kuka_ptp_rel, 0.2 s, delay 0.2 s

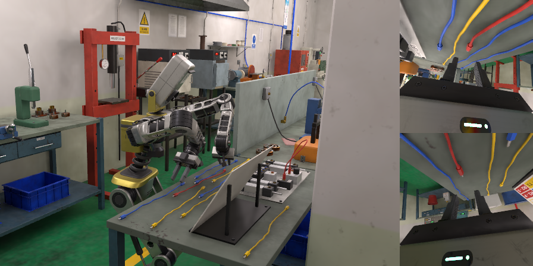R joints 115 27 -121 132 111 -103 20, 248 -231 82, -18 -68 -71, 97 -25 0, 38. L joints 113 12 -126 108 104 -101 -1, 359 179 58, -6 70 -71, -100 -9 0, 38. Torso joints 357. Base. Camera 840 -1784 672, -30 93 -22, 95 31 4

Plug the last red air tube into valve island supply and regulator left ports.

R: PTP_REL {A1 -2.87, A2 -1.30, A3 -1.80, A4 0.35, A5 -3.88, A6 1.86, A7 1.52}
R: GRIP(14.2)
L: PTP_REL {A1 -1.18, A2 -0.56, A3 -1.25, A4 -0.23, A5 -0.91, A6 1.44, A7 0.61}
L: GRIP(16.3)
